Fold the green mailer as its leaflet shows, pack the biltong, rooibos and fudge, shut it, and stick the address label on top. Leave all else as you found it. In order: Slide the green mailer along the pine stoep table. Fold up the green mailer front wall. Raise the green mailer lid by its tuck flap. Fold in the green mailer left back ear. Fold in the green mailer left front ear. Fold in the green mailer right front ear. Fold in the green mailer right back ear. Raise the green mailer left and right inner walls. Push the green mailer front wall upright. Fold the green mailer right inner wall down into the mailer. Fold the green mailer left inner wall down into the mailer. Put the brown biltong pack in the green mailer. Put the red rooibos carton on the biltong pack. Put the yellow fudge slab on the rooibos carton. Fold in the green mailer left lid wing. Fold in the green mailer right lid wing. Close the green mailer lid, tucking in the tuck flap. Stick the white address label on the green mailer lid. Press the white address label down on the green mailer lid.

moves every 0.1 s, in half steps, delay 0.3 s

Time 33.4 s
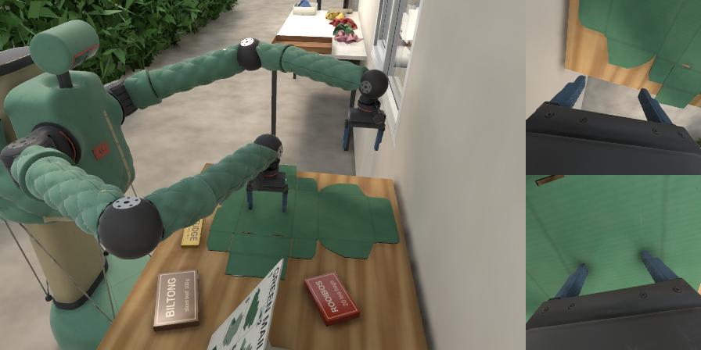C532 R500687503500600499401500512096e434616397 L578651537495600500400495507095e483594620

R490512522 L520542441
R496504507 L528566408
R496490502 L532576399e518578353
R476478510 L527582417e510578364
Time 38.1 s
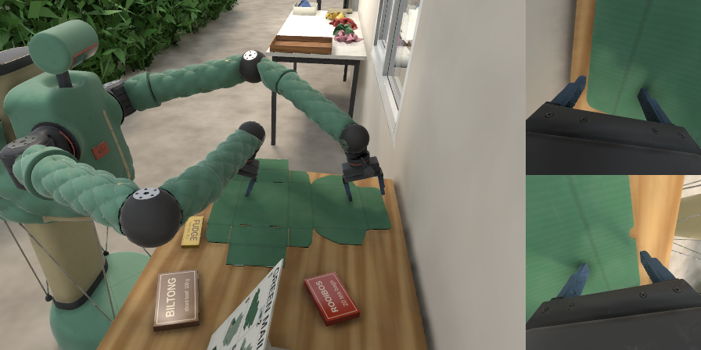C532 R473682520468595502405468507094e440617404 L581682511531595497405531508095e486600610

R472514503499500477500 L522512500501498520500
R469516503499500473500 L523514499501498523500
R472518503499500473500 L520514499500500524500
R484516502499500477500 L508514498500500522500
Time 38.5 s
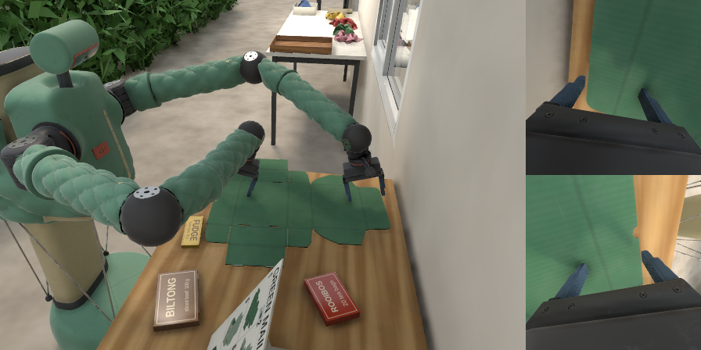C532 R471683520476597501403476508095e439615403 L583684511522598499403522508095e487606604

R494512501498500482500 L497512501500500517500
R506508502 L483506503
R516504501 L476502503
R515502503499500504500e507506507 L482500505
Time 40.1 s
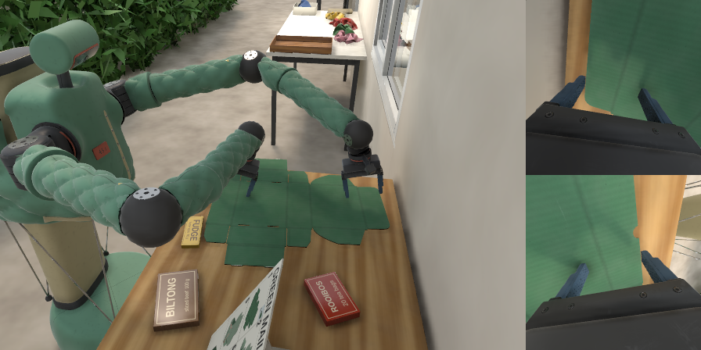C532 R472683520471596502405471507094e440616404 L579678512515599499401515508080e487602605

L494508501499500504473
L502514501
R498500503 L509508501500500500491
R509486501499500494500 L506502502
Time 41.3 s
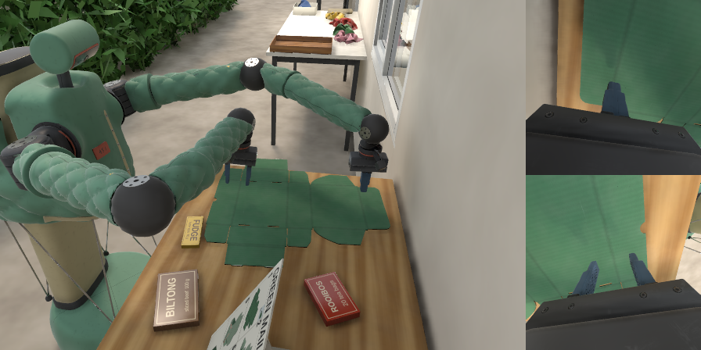C532 R477673520496600500400496508044e436606402 L579677512500600500400500508000e487606600

R514500500
R523502501
R530502501
R534506499
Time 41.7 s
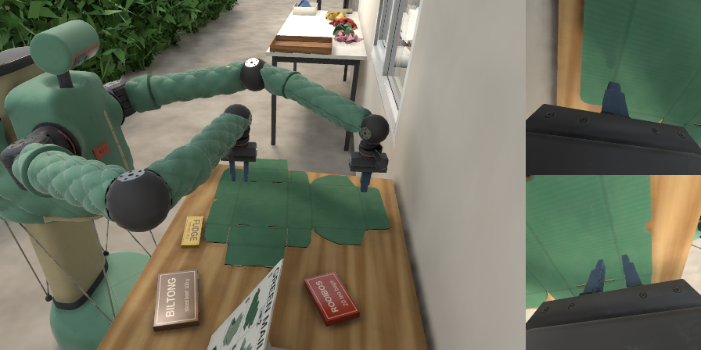C532 R479672519500600500400500508030e436605402 L579677512500600500400500508000e487606600

R532510500
R526512501
R522512500
R516510501
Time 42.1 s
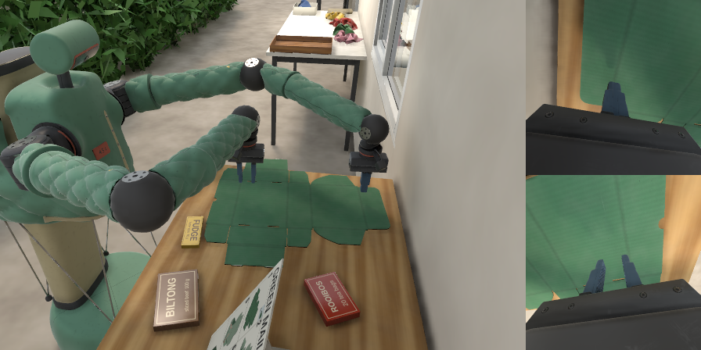C532 R486673519500600500400500508030e438607404 L579677512500600500400500508000e487606600

R511508502
hold
hold
hold
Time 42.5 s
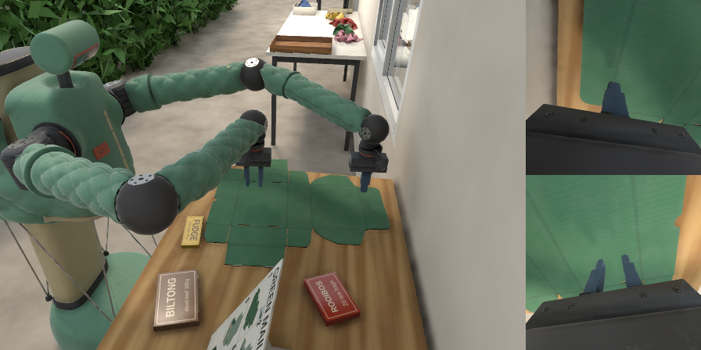C532 R491676518500600500400500508030e439609405 L579677512500600500400500508000e487606600

hold
hold
R499498502 L495496504
hold
hold
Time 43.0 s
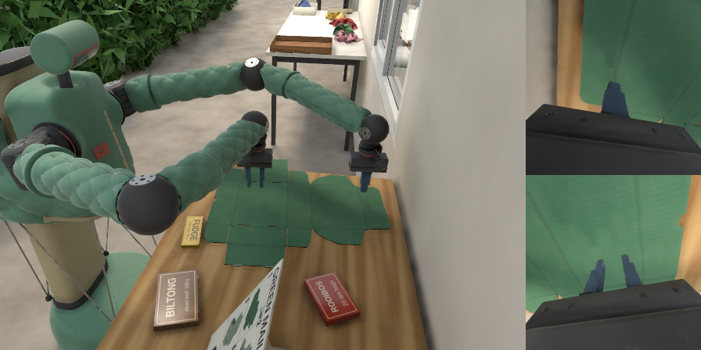C532 R491677518500600500400500508030e439609405 L579677512500600500400500508000e487606600

hold
R473502504499500497516 L504500501501500503524
R451506505499500497532e496502495 L512504501501500503540
R441506506501500496500 L514508500501500503540
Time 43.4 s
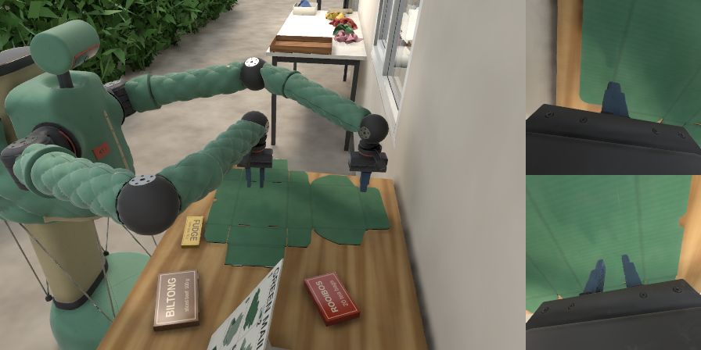C532 R491677518500600500400500508030e439609405 L578677512500600500400500508000e487606600

R441506508499500494529 L516506501499500504540
R439508507 L514508500499500504540
R442508507499500497516 L516506501499500504540
R441508506501502496500 L516508501501500506535
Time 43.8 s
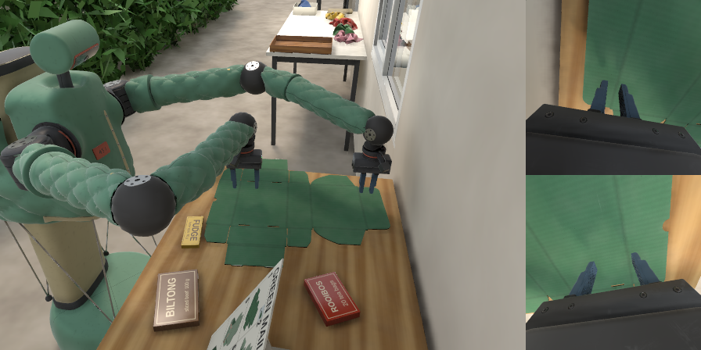C532 R480679520504600499400504508078e437608402 L582679511497600500400497508040e488610595

R445508506501502496500 L512508501
R463514504499500497500e501508498 L506512502
R488518504 L498518503500500500500
R499520504 L497522505501500503500
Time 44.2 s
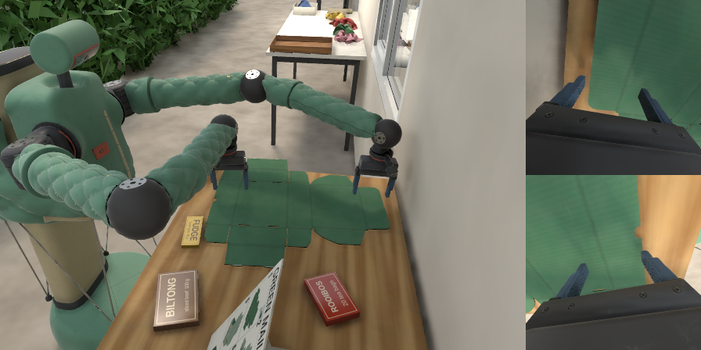C532 R468681521507600499401507509094e435608400 L586681511493600501401493508096e488615588

R502520504499500497500 L496520502
R503516499 L492514502499500502500
R506508499 L488506504
R512506501499500502500 L484502506499500497500
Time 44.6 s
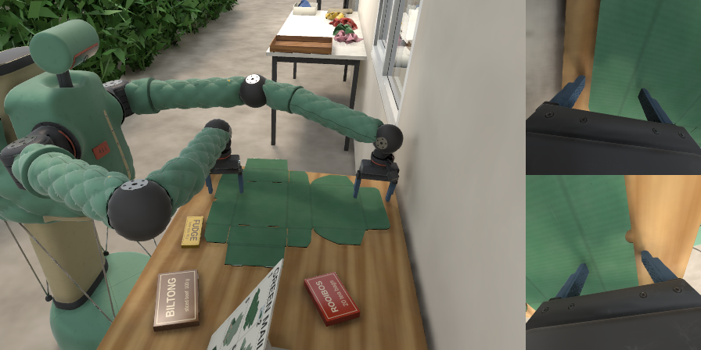C532 R467686521508600499401508508094e436610401 L586686511492600501401492508096e488618586

R519506501501500503500 L481504504501500496500e500504500
L486504503
R510504500 L492502502500500500500
hold
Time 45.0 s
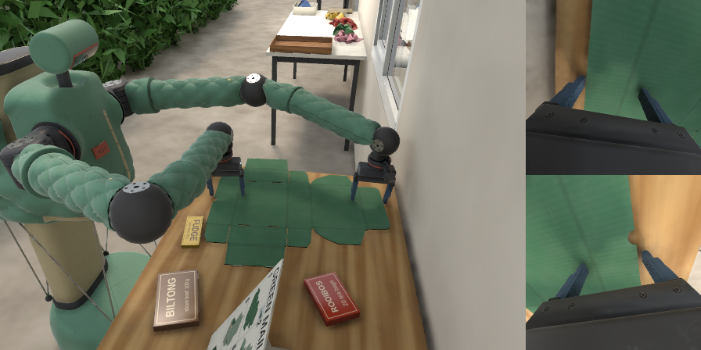C532 R468687521505600499400505508095e437611401 L583687511494600501401494508096e488616591

R507502500499500494500 L494500501
R507502500499500494500
R509502501498500499500 L492500502499500497500
R510502500501500503500 L492502502500500493500
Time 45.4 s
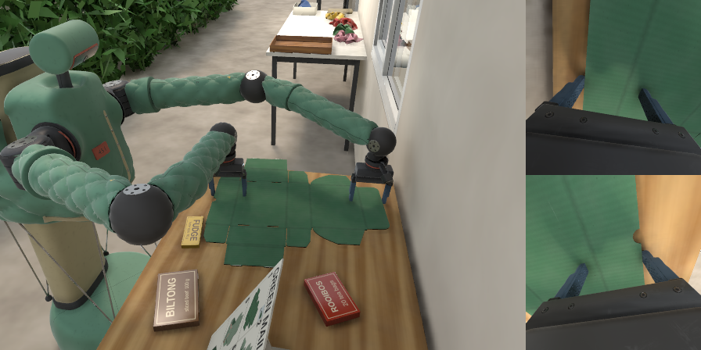C532 R469687521504600500400504508096e437612401 L583687511495600500400495508096e488615592

R509500501501500503500 L490500500499500494500
R510502500501500506500 L488500499499500494500
R512500501501500513500 L487498501498500489500
R512498501500500517500 L487498501498500484500
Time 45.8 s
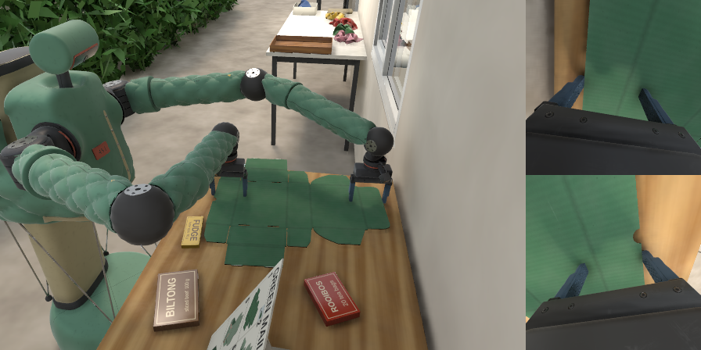C532 R469687521500600500400500508096e437613401 L583687512500600500400500508097e488614595

R512500501499500512500 L487500501500500490500
hold
hold
R513500499501500513500 L487502498500500490500
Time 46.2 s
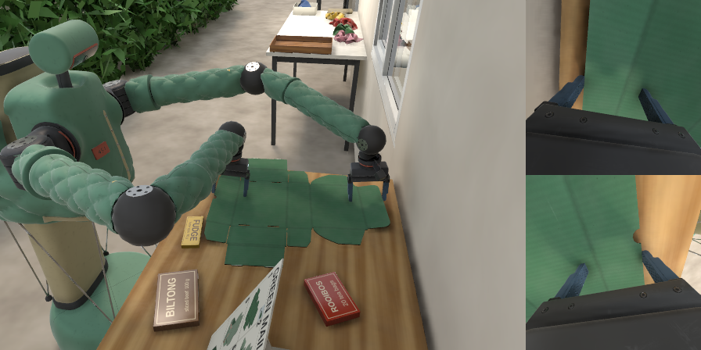C532 R469685521490599500401490508096e438614402 L583686512510599499401510508097e488610601

R514496500502500526500e512516511 L486496500500500478500e497480519
R516494501501500530500 L484496502498500474500e495474525
R519494501502500526500 L483496500499500477500
R522492500502502516500 L480496501498500484500
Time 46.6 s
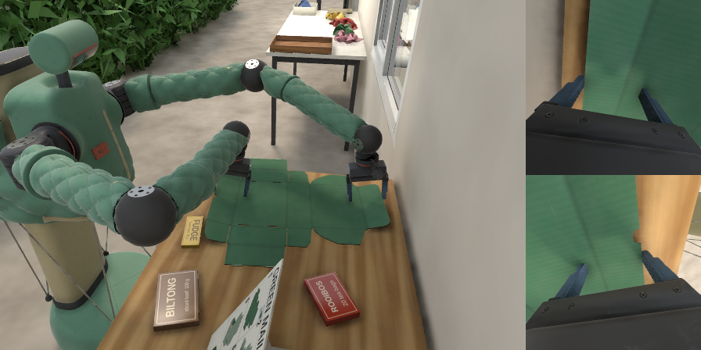C532 R469684521480598501402480508095e439614403 L583685512519598499402519508097e487606604

R523490499501502506500 L478496500500502493500
R520496499 L480500501499502497500
L484502499
hold
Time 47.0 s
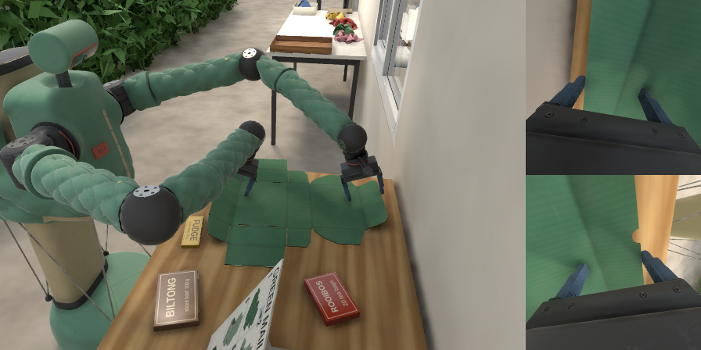C532 R471682521466594502406466507098e440616405 L581682512533594497406533507097e486600610

hold
R502510501500502493507 L496510499502500508500
R492516502500502490500 L506514499503500514500
R487516501499500480500 L511516498503500521500
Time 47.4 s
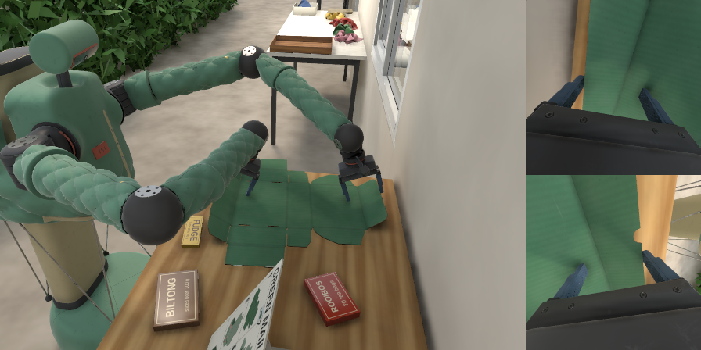C532 R471681521465594503407465507098e441616405 L581682512535594497407535507098e485599611

R482516502499500477500 L516516498502500526500
R476518503498500474500 L521516497501500527500
R474518502497500472500 L520516499500500524500
R482516502499500477500e494496494 L507514500500500522500
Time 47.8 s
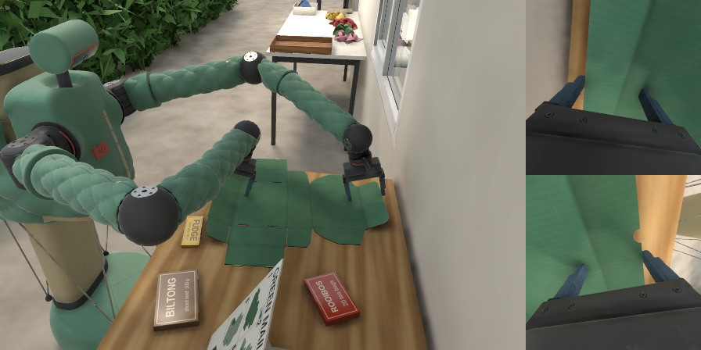C532 R470684521479598502403479508096e439614403 L583684511520598499402520508096e487606604

R491514503500500483500 L500512500499498516500
R496508502498500492500 L497506501500498507500
L497502501500500500500
L497502501
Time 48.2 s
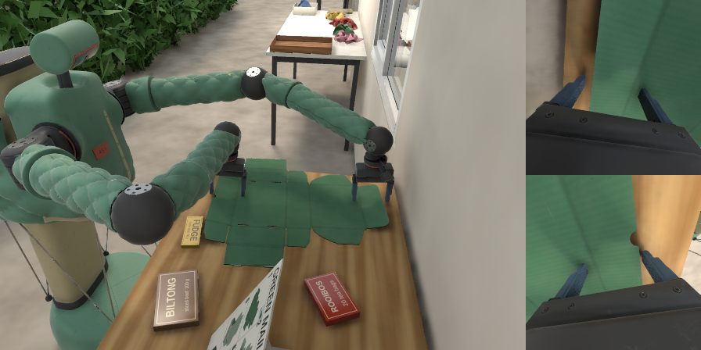C532 R467687521499600500400499508095e437611401 L586687511501600500400501508095e488615593

Le499512477
hold
hold
R506502499 L483502503499498497500
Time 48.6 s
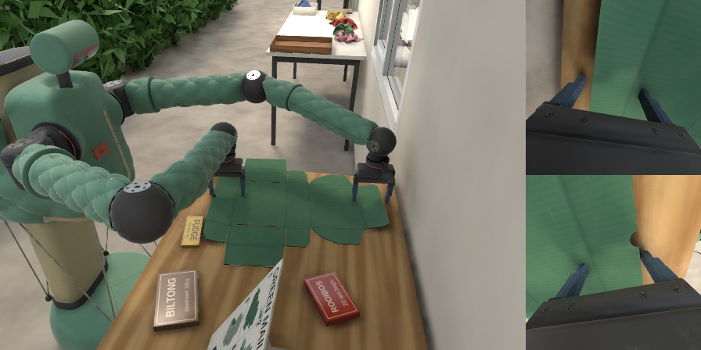C532 R467687521500600500400500508095e437611401 L586687511500600500400500509096e488615592

R514502497 L471502504
R513500499500500507500 L475500505499498494500
R507498500501500513500 L486500503500500490500
R507494500501500523500 L492496502500500483500
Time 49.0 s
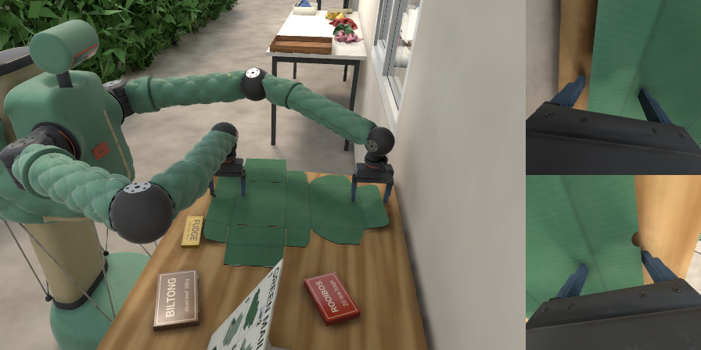C532 R468687520500600500400500508095e437611401 L583687511501600500400501508095e488613596

R510490500501500530500 L490492500500500476500
R512488501501500534500 L489490502499500470500
R512490501502500533500 L484488502497500472500e494474530
R511496502501502520500 L479482503498502489500e498484511
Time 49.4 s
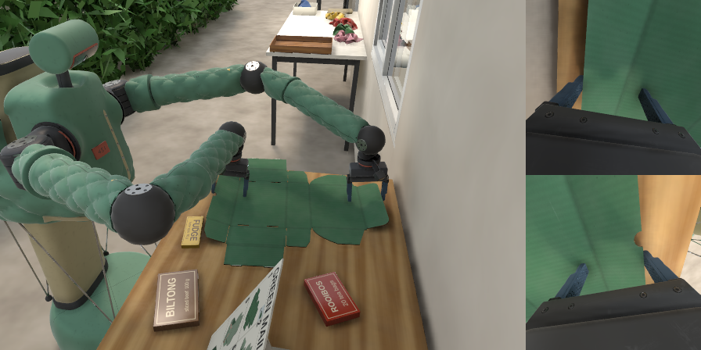C532 R469685520485599501401485507095e438613402 L582685512513599499401513507096e488607602

L473472501501502506485
R507504500 L474464502503500521500
L479460503502500533460
L484466502500500532460
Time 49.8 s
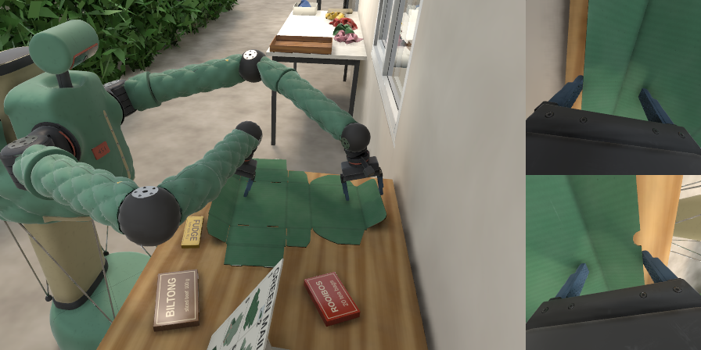C532 R470683520470595502405470507094e440615404 L579681512523597498403523508097e486601608

L487476501501500527460
L487494501502500516460
L492510502501500506460e504520473
L499514502499500502462
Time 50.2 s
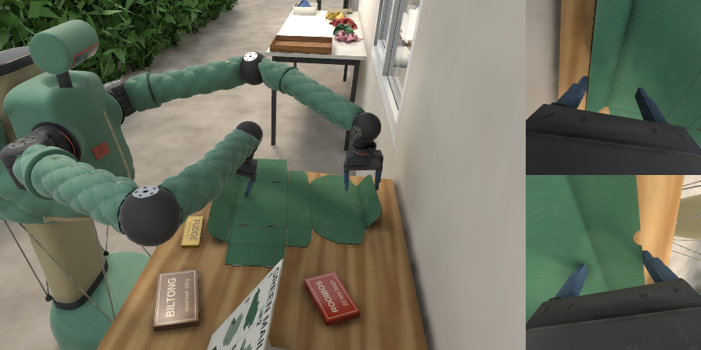C532 R470683520471596502405471507095e440615404 L577674512503600500400503507062e487603603

R503500502500500500500 L507508500500500500476
R512486501500500493500 L504506501
R522470500498500484484 L497504501
R522458500498500474500e493466500
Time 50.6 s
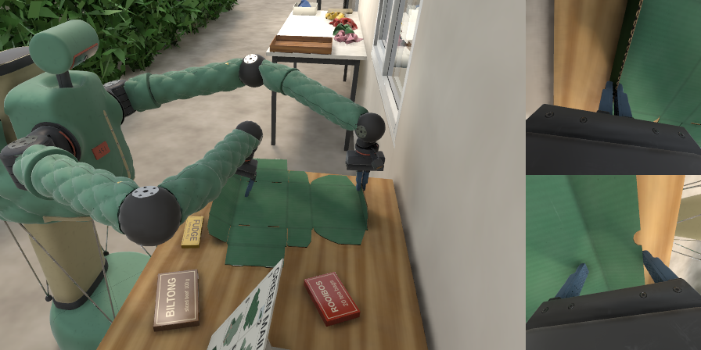C532 R470683520471596502404471507095e439615404 L578676512501600500400501507003e487604601

R519454501498500467460e488460497
R520464499498500467472e487468494
R517476500499500473469
R513480502500500483500
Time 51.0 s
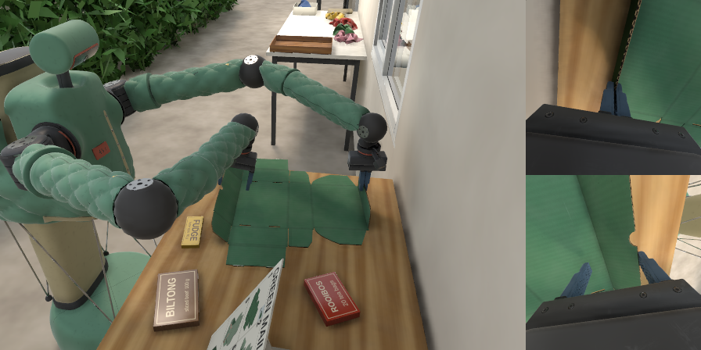C532 R474675520487599501401487507061e437608403 L578676512502600500400503507002e487604601

R510486500
R512492501
R516498501
R526500501
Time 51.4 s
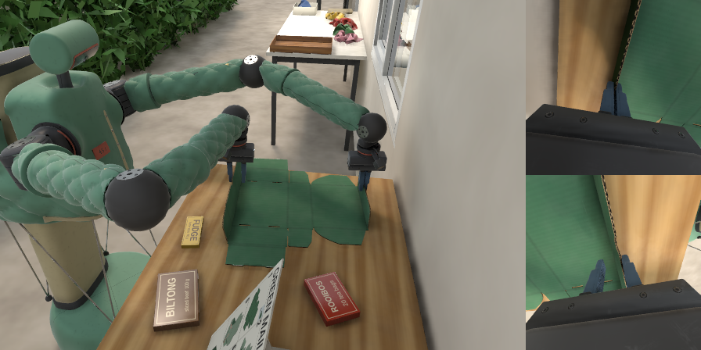C532 R477672520500600500400500507030e435604402 L578676512502600500400502507002e487604601

R534502499
R536506500
R534510499
R530512499
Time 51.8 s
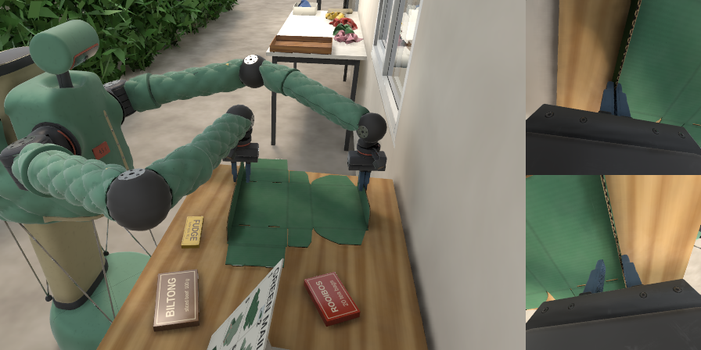C532 R482672519500600500400500507030e437605403 L578676512502600500400502507002e487604601

R524514500
R517512500
R512510501
hold
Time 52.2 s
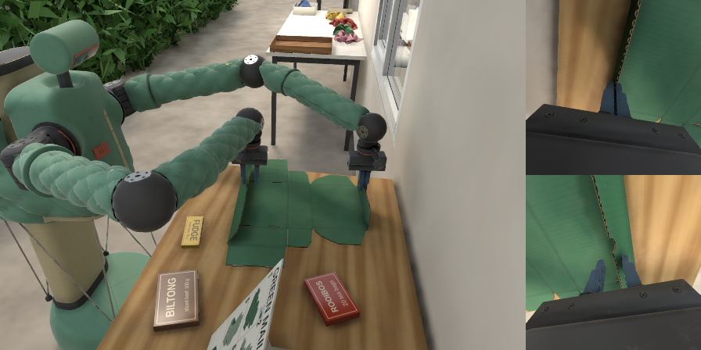C532 R488675519500600500400500507030e438607404 L578676512502600500400502507002e487604601

hold
R501498503
hold
hold
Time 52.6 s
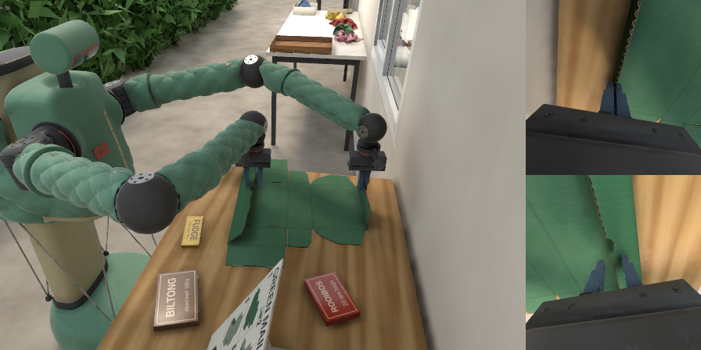C532 R490677519500600500400500507030e439608404 L578676512501600500400501507002e487604601

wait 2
R499494502
R489486502
R476478503
R463476504e493490493
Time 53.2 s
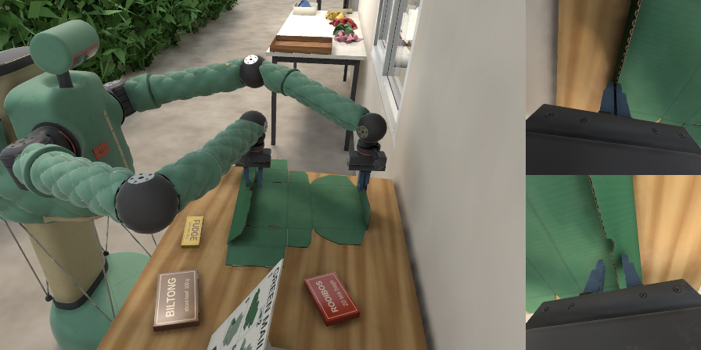C532 R490676519500600500400500507030e439608405 L578676512501600500400501507002e487604601

R455480506e493490496
R453488505e494498494
R453488502500498500497e492502487
R457460485503488499500e476494472
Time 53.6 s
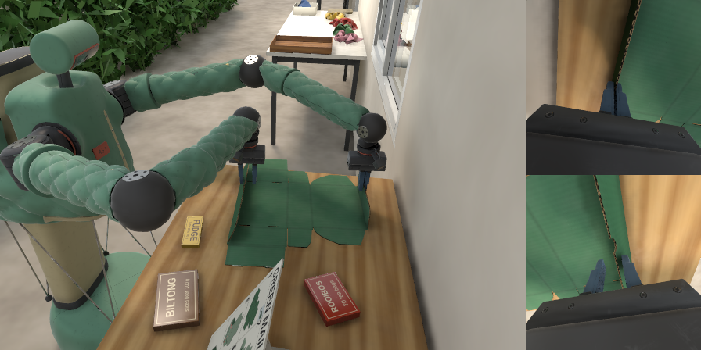C532 R483673519500600500400500507030e437605403 L578676512501600500400501507002e487604601

R467432463505474496493
R490442433510454492500
R510474410514440490494
R522494399515436488500e419556413
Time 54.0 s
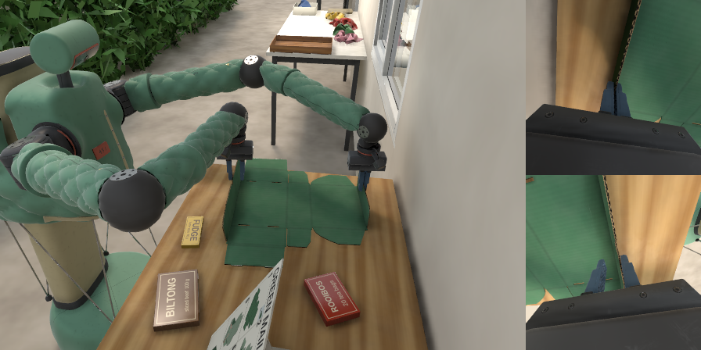C532 R474665516502600502400502498020e430602397 L578676512501600500400501507002e487604601

R525496399515432488494e415554418
R524494400515430488500e417558427
R522498404515434488493e424552441
R521502405516434487500
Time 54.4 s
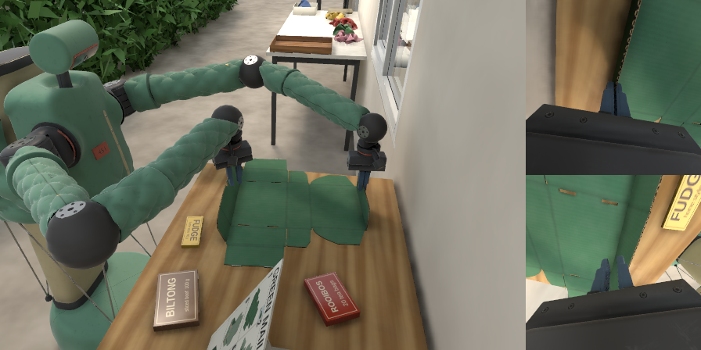C532 R478662495506599515413513453006e411611378 L577676512500600500400500507002e487604601

R520512410517434485500
R521540420523438480500
R519566436530442477500
R516588448535446473500e441572472
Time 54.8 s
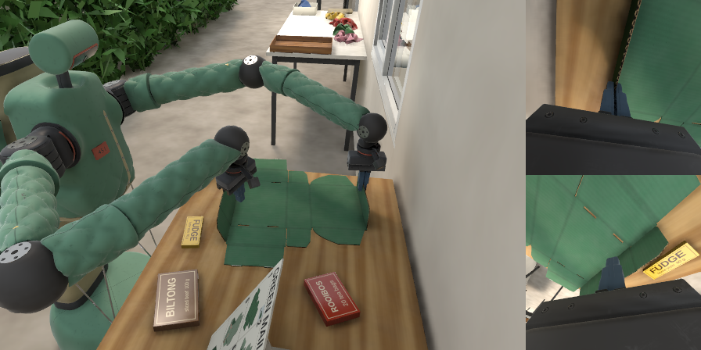C532 R482663474505595530447528420000e394622366 L577676512500600500400500507002e487604601

R513594460534454475500
R507576476522470481500
R500546493 L498502503
R499516502 L498488503
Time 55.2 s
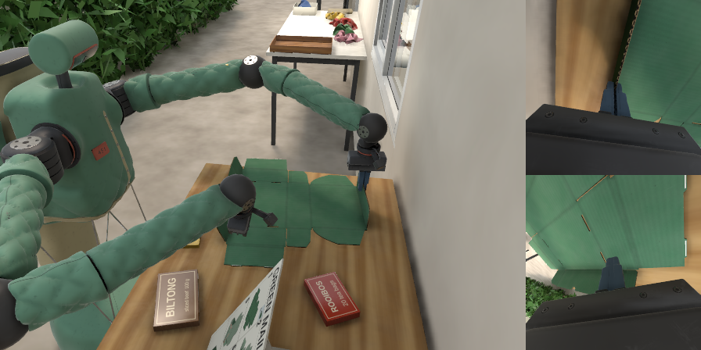C532 R486680461505584554488554417000e380637359 L577676512500600500400500507002e487605601

L496468502
L492440502
L484418502e493470486
L472400503e490458493
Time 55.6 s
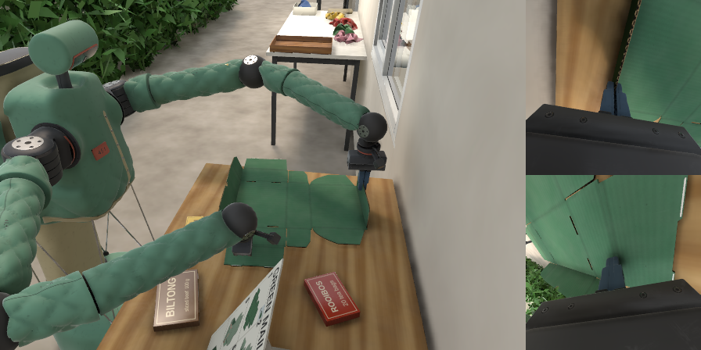C532 R486686460505582558494558419000e378640359 L577673512500600500400500507002e487604601

L460388502e487452501
L446386505e485452512
L433388506e480446518
L423398506e478450529
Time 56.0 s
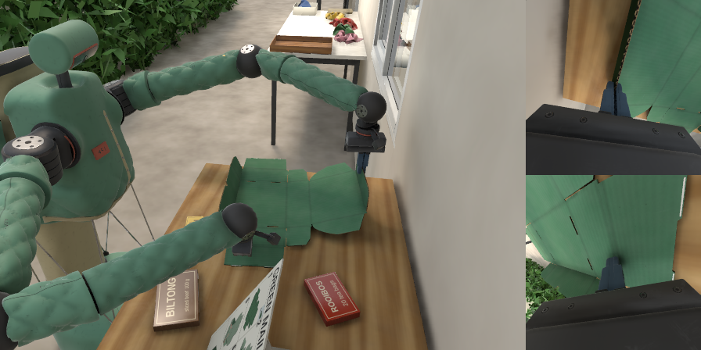C532 R486686460505581558494558419000e377640359 L573654512501600501400501507002e484592604

L411404507498502499500e477448538
L396416507497502491500e469442554
L383426508498502482500e461438565
L376440508499502477500e456440565
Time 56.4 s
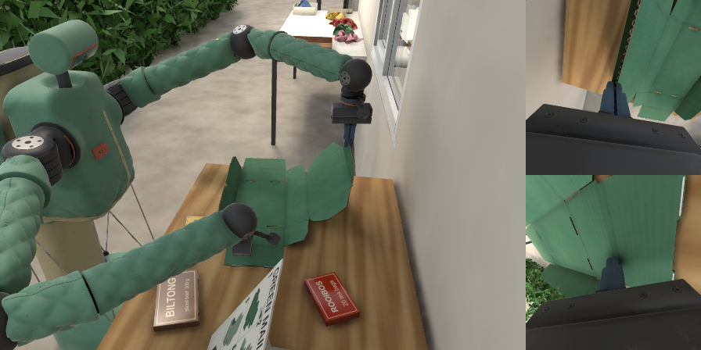C532 R486686460505581558494558419000e377640359 L557632514503600501400503507002e477577615

L373456508499502477500e455444559
L366472508499502477500e453450555
L361484509499502477500e454454551
L362502511499502477500e458460541
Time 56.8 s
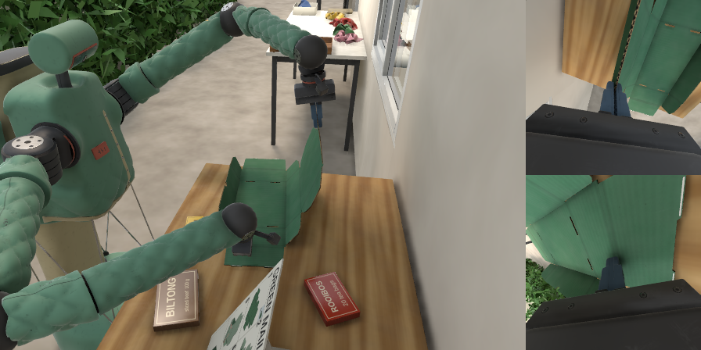C532 R486686460505581558494558419000e378640359 L532619515521598499402521507002e466561631

L367516511497502479500e463464530
L371532512497502479500e468470519
L381544511499502480500e475476505
L392554509501502481500e482478490
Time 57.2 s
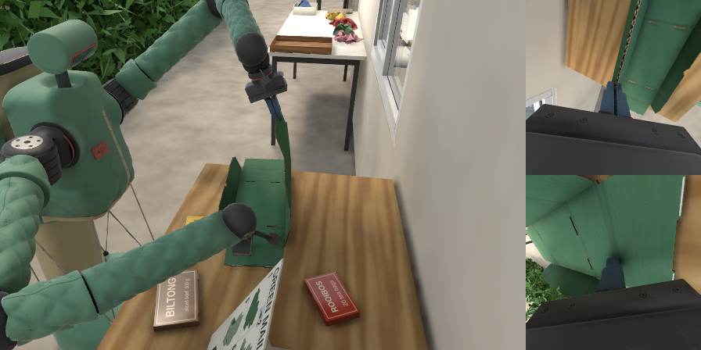C532 R486686460505581558494558419000e378640359 L502618517541591497409541506002e454549642

L401562510501502481500e489480478
L416566510500502483500e498486467
L428566509500502486500e506490458
L447558507502500489500e511496455
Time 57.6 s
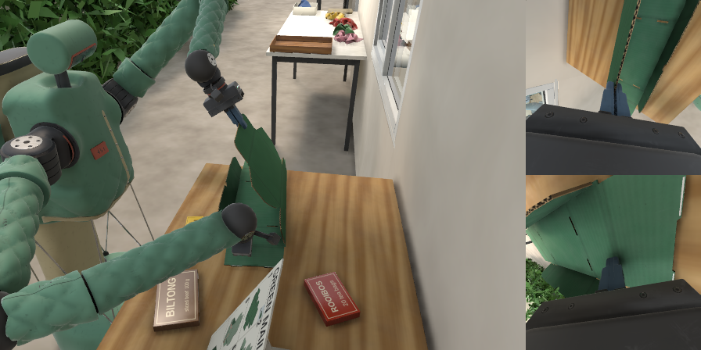C532 R486686460505581558494558419000e378640359 L478627519556583496417556506002e447542642

L457552507501500491500e514500454
L469540506e515504464
L482528505
L493514503
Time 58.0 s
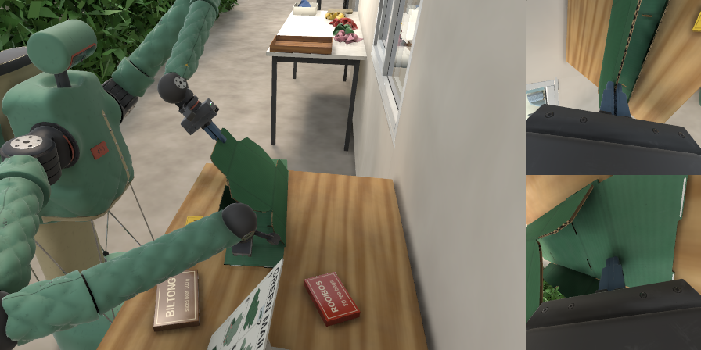C532 R486686460505581558494558419000e378640359 L465640521564576494424565506002e447539634

L501506503
hold
L503500502502498501500
hold
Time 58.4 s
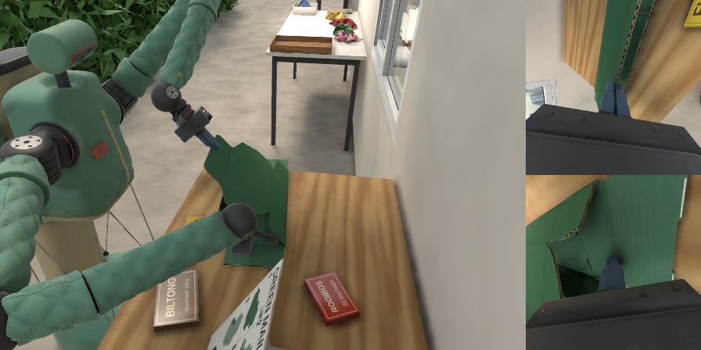C532 R486686460505581558494558419000e378640359 L462643521564576494424565506002e448539632

L505496503
L512490503
L533466501502498504500
L558442500503498509500
L583428498502498518500
L606422497502498526500e516530537
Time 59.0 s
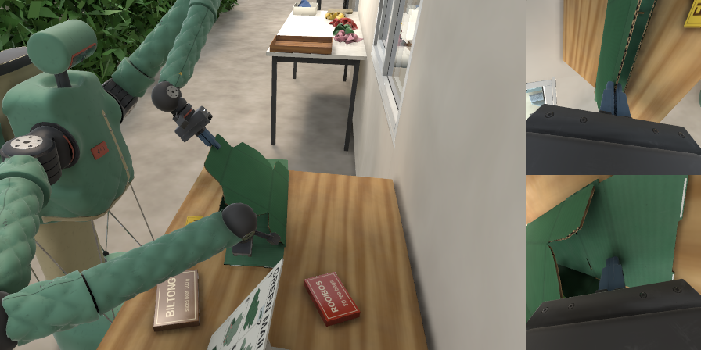C532 R486686460505581558494558419000e378640359 L463642521564577494424564506002e447539634

L626428496503498528500e527536521
L637440494501498527500e540544501
L646456495501498527500e552552484
L649472494501498527500e560558468
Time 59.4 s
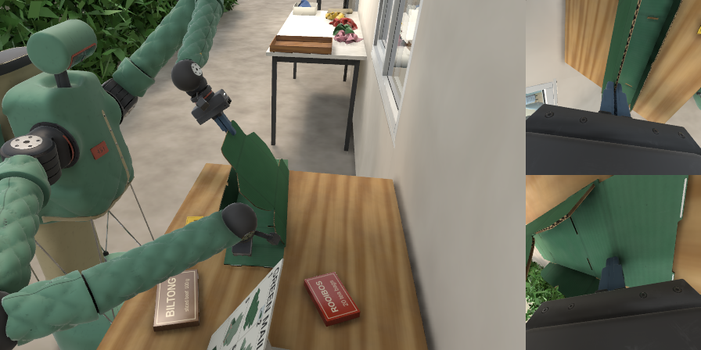C532 R486686460505581558494558419000e378640359 L481626519552585496415552507002e449544643

L648492496500498529500e565562454
L643506496501500527500e565564443
L629522498502500526500e564566437
L616532499500498524500e561568435
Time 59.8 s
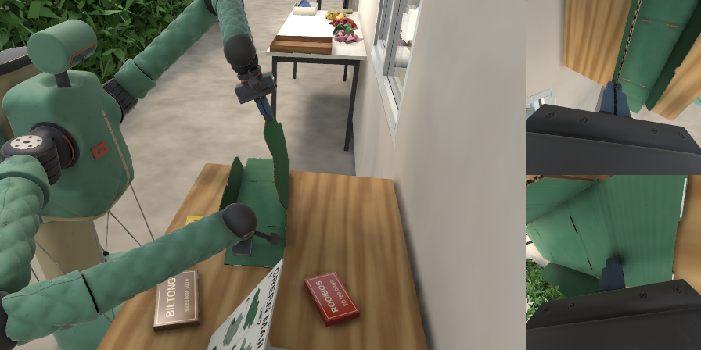C532 R486686460505581558494558419000e378640359 L511616517533594498406533508002e459554638

L597536500500498522500e553562437
L574536502500498517523e544556443
L548530504501500513500e532544456
L527520504500500507540
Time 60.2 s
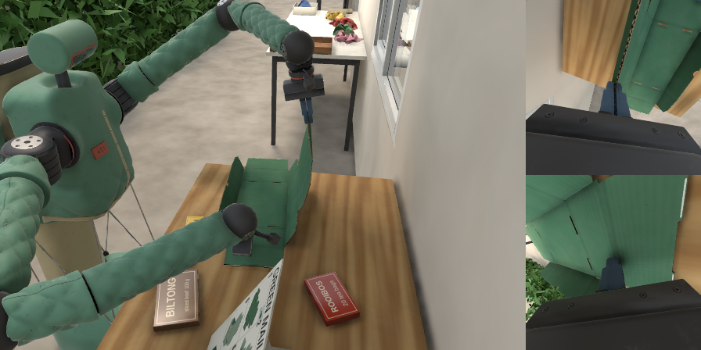C532 R486686460505581558494558419000e378640359 L537619515516599499402516508002e469564626

L511514505499498504540
L504500505499498502525
hold
R498502506496500502528 L498490506500500500496
